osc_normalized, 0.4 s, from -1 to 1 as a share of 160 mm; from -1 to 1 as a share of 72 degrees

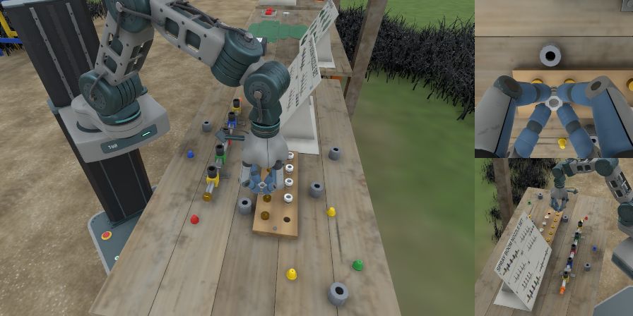R 608 219 106, 1 0 -100, 5 100 0, 17, tips 0 -18 156, 18 0 157, 0 18 157, -18 0 157. Base. Camera 943 -108 588, -61 46 -65, 61 79 -2

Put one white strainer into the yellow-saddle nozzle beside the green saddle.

[-0.534, -0.173, 0.137, 0.000, 0.000, 0.000, 0.97, 0.000, 0.000, 0.000, 0.000, 0.000, 0.000, 0.000, 0.000, 0.000, 0.000, 0.000, 0.000, 0.000, 0.000, 0.000]
